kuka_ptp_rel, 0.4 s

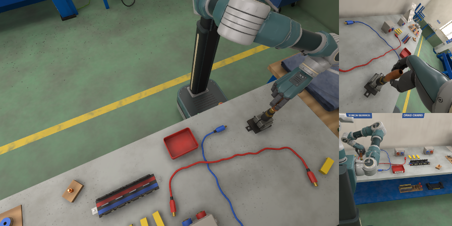R joints 115 18 -117 99 -86 102 -29, 516 -78 1011, 0 -1 -100, 19 -98 1, 16, tips 14 31 124, 24 65 125, 6 60 124, -10 42 56, -22 41 51. Torso joints 681. Base. Camera 667 -575 1608, -43 16 -89, 41 91 -3

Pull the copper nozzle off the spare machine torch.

PTP_REL {A1 4.19, A2 -0.19, A3 -0.18, A4 -0.51, A5 3.24, A6 0.76, A7 -2.16}
GRIP(1.5)
SET_thumb({thumb_x -0.5, thumb_y 0.9, thumb_z -0.8})
SET_index({index_x 0.3, index_y -0.2, index_z 0.0})
SET_middle({middle_x 0.3, middle_y -0.4, middle_z 0.5})
SET_ring({ring_x -0.1, ring_y 1.3, ring_z -0.3})
